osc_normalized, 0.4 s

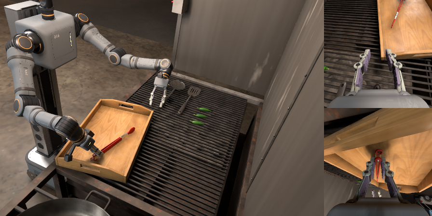R 606 -373 37, 24 43 -87, -96 22 -16, 14. L 697 33 89, 15 -77 -62, -99 -17 -3, 43. Camera 1083 -987 869, -26 76 -59, 91 40 11

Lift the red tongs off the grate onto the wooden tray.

[-0.011, -0.044, -0.001, -0.010, -0.002, -0.028, 0.31, 0.050, 0.566, -0.036, 0.047, -0.013, 0.113, 0.13]
